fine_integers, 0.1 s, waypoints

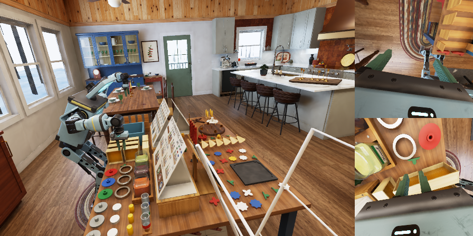R 521 -583 147, -1 -1 -100, -100 0 1, 26. L 364 379 322, 0 0 -100, 0 -100 0, 110. Base. Camera 917 -1720 763, 0 94 -35, 100 -3 -6
52080,-58347,14723,22151,-22109,2,2613,36397,37946,32232,-31415,-16,-14,11000,0,0,0

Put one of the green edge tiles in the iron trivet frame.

52080,-58348,13823,22238,-22008,-12,2613,36398,37947,32228,-31416,-16,-12,11000,5,29,-1
